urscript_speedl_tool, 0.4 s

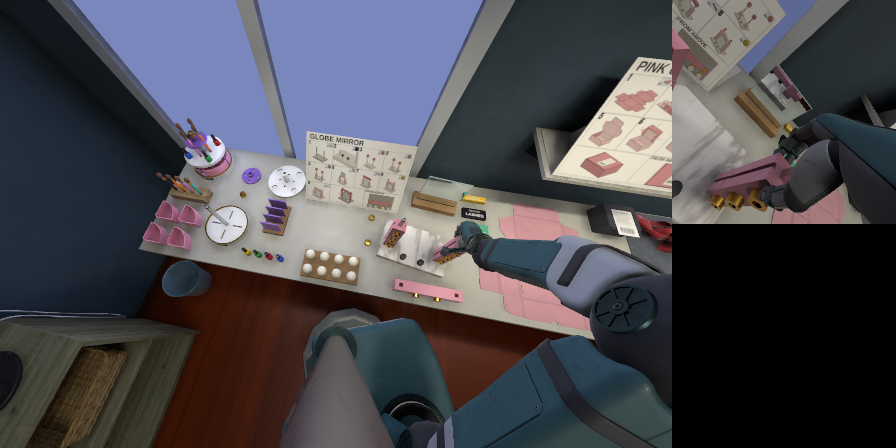R 407 706 233, 15 99 -7, 32 2 95, 36, tips 15 18 125, 24 69 126, 7 69 126. Base. Head 80 67. Camera 913, 0 92 39, 100 0 0

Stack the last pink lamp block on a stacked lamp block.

speedl(in_tool([0.000, 0.000, 0.000, 0.00, 0.00, 0.00]), a=5)
rq_move(101)
set_thumb([-0.001, -0.046, 0.002])
set_index([0.001, 0.046, 0.001])
set_middle([0.001, 0.041, 0.001])
set_base([0.000, 0.000, 0.000])
set_head([0.00, 0.00])
